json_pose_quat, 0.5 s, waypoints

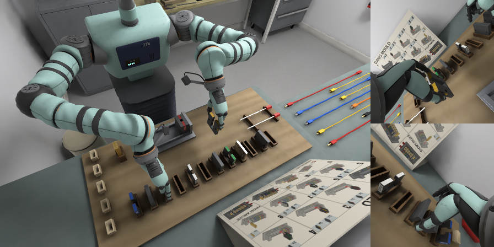R 674 -128 92, 0 0 -100, 100 0 0, 53, tips 13 -5 104, 12 84 105, 5 37 62. L 576 110 157, -5 0 -100, -100 0 5, 35, tips 13 -7 104, 13 -72 105, 5 -38 53. Camera 864 -145 646, -53 26 -81, 45 89 -1
{"right": {"position": [0.674, -0.128, 0.092], "rotation": [0.001, -0.706, -0.708, 0.001], "gripper": 0.053, "thumb": [0.013, -0.005, 0.104], "index": [0.012, 0.084, 0.105], "middle": [0.005, 0.037, 0.062]}, "left": {"position": [0.576, 0.110, 0.157], "rotation": [0.015, 0.708, -0.706, -0.017], "gripper": 0.035, "thumb": [0.013, -0.007, 0.104], "index": [0.013, -0.072, 0.105], "middle": [0.005, -0.038, 0.053]}}

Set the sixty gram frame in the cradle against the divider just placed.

{"right": {"thumb": [0.013, -0.006, 0.104]}, "left": {"position": [0.484, 0.001, 0.158], "rotation": [0.042, 0.706, -0.706, -0.043], "gripper": 0.020, "thumb": [0.014, -0.024, 0.103], "index": [0.014, -0.055, 0.104], "middle": [0.005, -0.038, 0.052]}}
